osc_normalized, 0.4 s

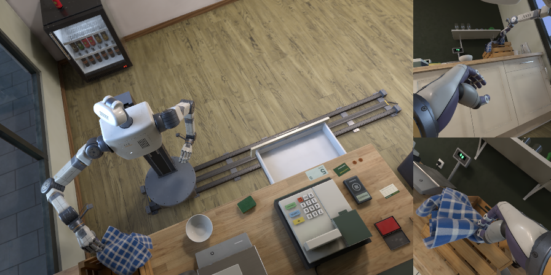R 587 -318 1143, 49 20 -85, 79 31 53, 0, tips 15 34 125, 21 49 125, 5 50 127, -12 46 121, -28 49 110. L 77 171 679, 63 -66 -41, -55 0 -84, 25, tips 15 -27 125, 21 -67 125, 4 -67 125, -13 -68 122, -28 -69 110. Base. Camera 1023 285 2579, -48 6 -87, 35 93 -13

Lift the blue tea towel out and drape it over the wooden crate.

[-0.043, -0.016, 0.039, 0.000, 0.000, 0.000, 0.47, -0.031, -0.321, 0.134, 0.018, 0.270, 0.075, -0.008, 0.202, 0.041, -0.003, 0.136, 0.006, -0.004, 0.134, -0.002, 0.062, 0.415, 0.006, 0.091, 0.039, 0.313, 0.77, 0.003, -0.052, -0.012, -0.003, 0.021, -0.003, 0.000, 0.015, 0.000, 0.003, 0.019, 0.000, 0.000, 0.019, 0.000, 0.000, 0.000, 0.000]
